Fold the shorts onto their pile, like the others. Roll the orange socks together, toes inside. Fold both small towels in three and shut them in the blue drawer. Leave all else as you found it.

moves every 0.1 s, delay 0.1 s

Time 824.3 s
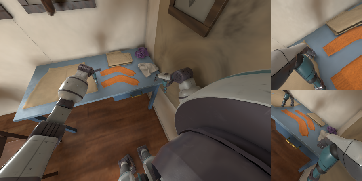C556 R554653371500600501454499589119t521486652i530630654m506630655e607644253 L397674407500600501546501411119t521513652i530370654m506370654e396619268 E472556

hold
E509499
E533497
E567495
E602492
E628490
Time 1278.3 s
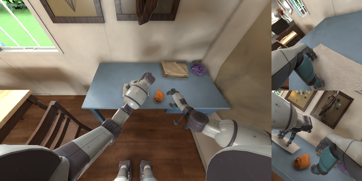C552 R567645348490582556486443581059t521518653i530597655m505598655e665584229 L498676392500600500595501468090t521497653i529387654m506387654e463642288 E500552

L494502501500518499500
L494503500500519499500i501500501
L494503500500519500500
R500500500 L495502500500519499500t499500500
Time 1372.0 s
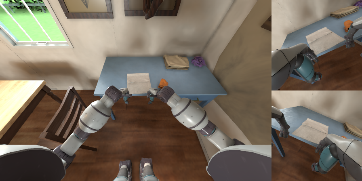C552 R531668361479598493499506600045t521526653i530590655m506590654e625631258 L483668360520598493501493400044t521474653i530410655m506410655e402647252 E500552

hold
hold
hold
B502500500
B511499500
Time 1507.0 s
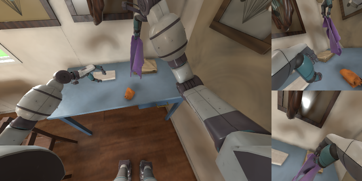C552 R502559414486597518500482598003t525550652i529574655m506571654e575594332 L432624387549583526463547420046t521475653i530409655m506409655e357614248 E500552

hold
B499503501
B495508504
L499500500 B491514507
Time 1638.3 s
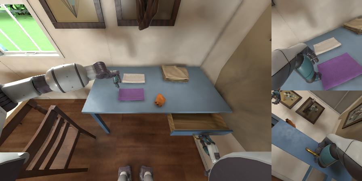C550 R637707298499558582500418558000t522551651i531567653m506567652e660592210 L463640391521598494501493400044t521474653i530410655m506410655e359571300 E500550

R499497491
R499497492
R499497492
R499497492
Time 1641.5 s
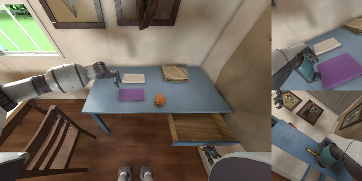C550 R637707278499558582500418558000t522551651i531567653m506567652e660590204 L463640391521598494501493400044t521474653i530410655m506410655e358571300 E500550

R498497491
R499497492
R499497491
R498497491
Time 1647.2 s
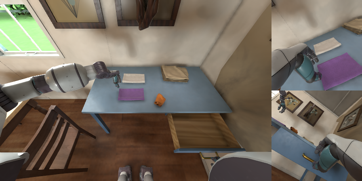C550 R637697258500561579499421561035t521531653i530585654m506586654e664579202 L463640392521598494501493400044t521474653i530410655m506410655e359571300 E500550

R494461506496500500500t500498500i500501500m500501500
R493463508496500500500t500497500i500503500m500503500
R493467509496499500500i500501500m500501500
R491476513497499501500t500498500i500502500m500502500
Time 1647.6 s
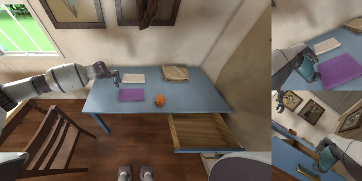C550 R634682260500566575499425566040t521528653i530588654m506588654e671563212 L463640392521598494501493400044t521474653i530410655m506410655e359571300 E500550

R491482518497499501500
R490487527497500501500t501498500i500502500m500502500
R490489536497499501500
R489491544497499501500
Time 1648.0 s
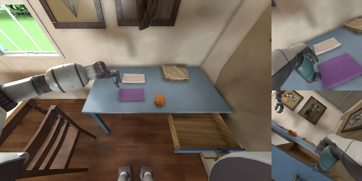C550 R631676267499569572499428569043t521526653i530590654m506590654e673554221 L463640392521598494501493400044t521474653i530410655m506410655e359571300 E500550

R488492549496498501500t500498500i500501500m500501500
R487492552496498501500m500501500
R486492554496498502500i500501500m500501500
R485491553496499502500m500501500
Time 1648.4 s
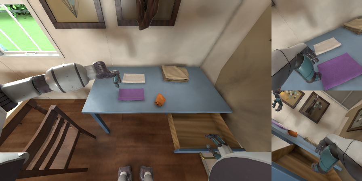C550 R625672288497574568498432574047t521524653i530591654m506591654e674549227 L463640392521598494501493400044t521474653i530410655m506410655e359571300 E500550

R486491550496499502500i500501500
R490493534497499501500
R495496516
R499499502
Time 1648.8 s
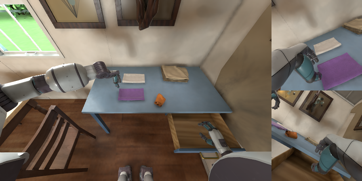C550 R620669305494577564499436577048t521524653i530592654m506592654e674546231 L463640392521598494501493400044t521474653i530410655m506410655e359571300 E500550

hold
hold
hold
hold
hold
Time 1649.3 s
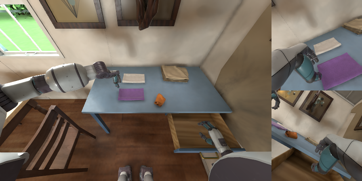C550 R620669305494577564499436577048t521524653i530592654m506592654e674546231 L463640392521598494501493400044t521474653i530410655m506410655e359571300 E500550

R500499499
hold
hold
hold
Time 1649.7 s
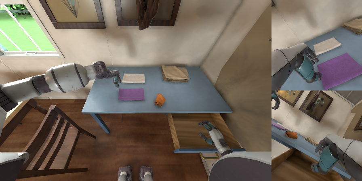C550 R620669305494577564499436577048t521524653i530592654m506592654e674546231 L463640392521598494501493400044t521474653i530410655m506410655e359571300 E500550

R493497520498500501500t500499500m500501500 L501501500
R487492539496499501500i500501500 L501502500
R482489552494499501500
R480489551493499501500t500499500i500501500m500501500
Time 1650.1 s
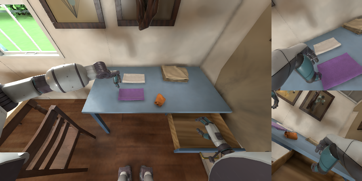C550 R617667315493579562499438579049t521523653i530593654m506593654e674546232 L463640392521598494501493400044t521474653i530410655m506410655e359571301 E500550

R477488551493499502500
R477488549494499502500t500498500i500501500m500501500
R476488545494499502500
R474488541493499502500i500501500m500501500
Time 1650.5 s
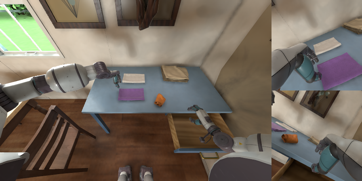C550 R608663334491584554499446584051t521522653i530593654m506594654e674550231 L463640392521598494501493400044t521474653i530410655m506410655e359571300 E500550

R470487538493499502500
R466487535493499502500t500499500i500501500m500501500
R462487533493499502500
R460486531492499502500i500501500m500501500e488546509
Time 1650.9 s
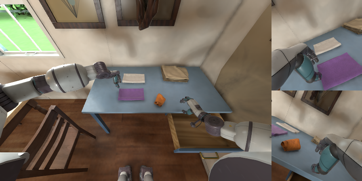C550 R595659349489589545499455589053t521521653i530594654m506595655e672562229 L463640392521598494501493400044t521474653i530410655m506410655e359571300 E500550

R456486530492499502500i500501500e484553512
R453486529492499502500t500499500i500501500m500501500e478560515
R450486528492499501500i500501500e472564521
R449486526492499501500t500498500i500501500m500501500e470558530 L500501499t501501500i500499500m500499500
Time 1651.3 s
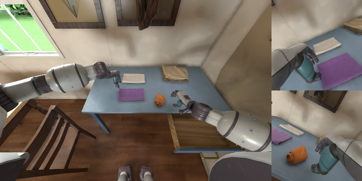C550 R578654360486593535499465594055t521521653i530595654m505596655e665583234 L463640392521598494501493400044t521474653i530410655m506410655e359571301 E500550

R448490522491499502500 L500508497
R448491521491499502500i500501500m500501500 L500514494
R449492520492499501500 L500515493t500502500i500499500m500498500
R451494517492499501500t500499500i500501500m500501500 L500517492m500499500
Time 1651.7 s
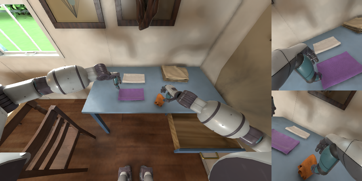C550 R557649368484596523499477597057t521519653i530596654m505597655e653604248 L463643390521598494502493400045t522475653i530409655m506409655e359572300 E500550

R451498514491500502500 L500518492t500502500i500498500m500498500
R450499512491500502500i500501500m500501500e462525542 L500518492i500499500m500499500
R448503511491500502500e460522541 L500518493t500502500i500498500m500498500
R450503510491500501500 L500518493t500501500i500499500m500499500
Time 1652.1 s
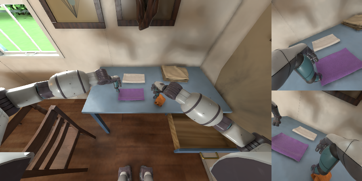C550 R537649374481598511499489599059t521519653i530597654m505598655e638616266 L463651387521598494501493400049t521476653i530407655m506407655e359576298 E500550

R455505509492500501500 L500518492t500503500i500498500m500498500
R462506507493500501500 L500518492t500501500i500499500m500499500
R471510506494500501500 L501518492t500503500i500497500m500498500e500506497
R479514506495500500500 L501517492t500501500i500499500m500499500e500505498
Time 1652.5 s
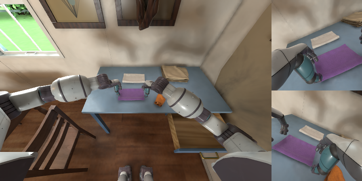C550 R520651377480598500499500600059t521518653i530597654m505598655e622623279 L464658384521598493501493400053t521478653i530406655m506405655e359579296 E500550

R485520506496500500500 L501517492t500503500i500497500m500498500
R487526505497500500500 L500519492t500501500i500499500m500499500
R490533504498500500500 L500518493t500503500i500498500m500497500
R493535503498500500500 L500517493
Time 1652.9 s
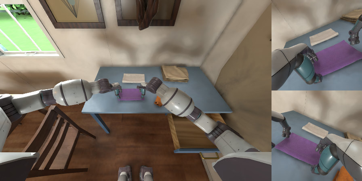C550 R514658378480598494499506600059t521518653i530597654m505598655e614627283 L464664381521598494501493400057t521480653i530403655m506404655e359582295 E500550

R497525502 L501511495
Re500500499
hold
hold
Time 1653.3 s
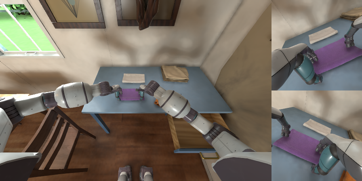C550 R512668379480598492499507600059t521518653i530597654m505598655e611629282 L464669379521598494501493400060t521482653i530403655m505401655e359584294 E500550

hold
hold
hold
R500499500 L499499500
hold
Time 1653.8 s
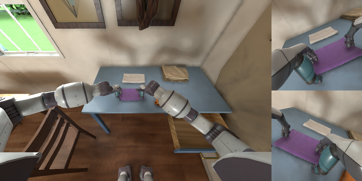C550 R512668379480598493499507600059t521518653i530597654m505598655e612629283 L464669379521598494501493400060t521482653i530403655m505401655e359584294 E500550

L500499500
hold
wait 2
R500504500 L500502500
R501508500501500501500 L500505500
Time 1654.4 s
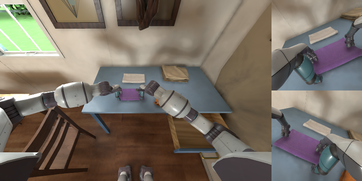C550 R512668379480598493499507600059t521518653i530597654m505598655e612629283 L464669379521598494502493400060t521482653i530403655m505401655e359584294 E500550

R502510500 L500508501
R502509500 L500508501
R501506501
L500502500
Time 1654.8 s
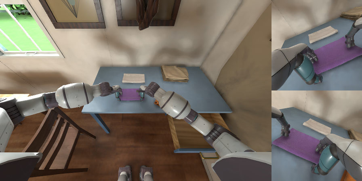C550 R513671379479598493499506600059t521518653i530597654m505598655e612630281 L464671380521598494501493400060t521482653i530403655m505401655e360585294 E500550

hold
hold
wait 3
R501500499 L500501499
hold
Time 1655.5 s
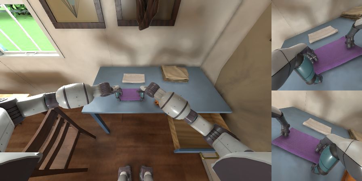C550 R513672380479598493499506600059t521518653i530597654m505598655e612630281 L464672380521598494501493400060t521482653i530403655m505401655e360585294 E500550

hold
hold
R499501501
R499503500 L501502500
R499504500 L501504500
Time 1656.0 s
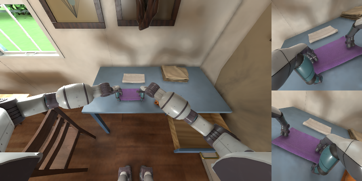C550 R513672379479598493499506600059t521518653i530597654m505598655e612630281 L464672379521598494502493400060t521482653i530403655m505401655e360586294 E500550

R499505499 L502506500
R499505500 L501505500
R499505499 L501504499
R499503500 L500503500
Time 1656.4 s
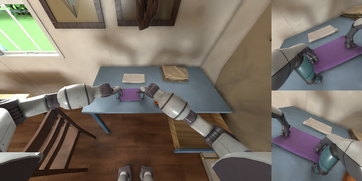C550 R512674379479598493499506600059t521518653i530597654m505598655e611630280 L464674379521598494501493400060t521482653i530403655m505401655e361587294 E500550

R499503499 L501502500
Rm501500500 L501502500m500501499
R500501500 L501502500
R500501500499500500500
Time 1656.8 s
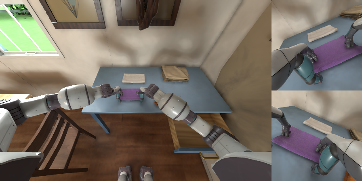C550 R512675379479598494499506600059t521518653i530597654m506598654e611631280 L465675379521598494502493400060t521482653i530403655m506402654e361587294 E500550

Lm501500500
Rm500501500
L500501500
Lm500500501
Rm500501501
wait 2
R500501498 L500501499
R500501496m499500501 L500501496
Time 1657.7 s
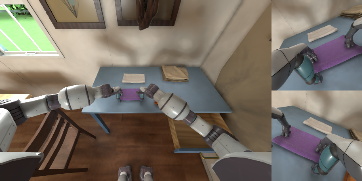C550 R512675379479598493499507600059t521518653i530598654m506598654e611631280 L465675379521598494502493400060t521483653i530403655m506402654e361588294 E500550

R500502493 L500501493
R500501490 L500501490m499500501
R500501488m500499500 L500501488
R500501487 L500501487
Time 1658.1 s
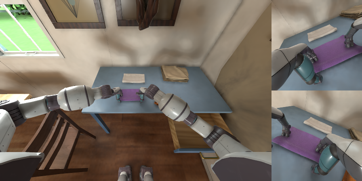C550 R512674377479598494499506600060t521518653i530598654m505599655e612631279 L465675377521598494502494400060t521483653i530402655m506401655e360588293 E500550

R500502487 L500501487m500501500
R501501487m500498500 L500501486
R501501487 L500501486
R500501486 L500501486m500502499
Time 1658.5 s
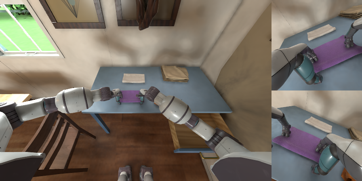C550 R512674372479598494499506600059t521518653i530598654m506599655e613632275 L465675372521598494502494400061t521483653i530402655m506401655e359588290 E500550

R500502487 L500501487
R501501488 L499502488
R501501489 L499501490
R500502491m500499499 L500501491
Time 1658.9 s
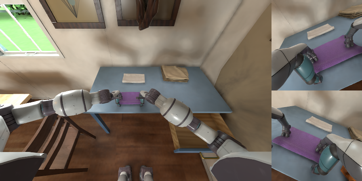C550 R512674367479598494499506600059t521518653i530598654m506598655e615632272 L465675367521598494502494400060t521483653i530402655m506402654e357588287 E500550

R500502493 L500501493
hold
hold
L501501500m500500501
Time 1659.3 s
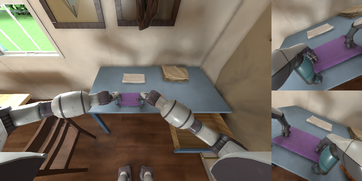C550 R512675364479598493499506600059t521518653i530598654m506598654e616633271 L465675364521598494502494400060t521483653i530402655m506402654e356589286 E500550

hold
Rm500500501
R500501497 L500501497m500499500
R500501493 L500501493
R500501490 L501501490
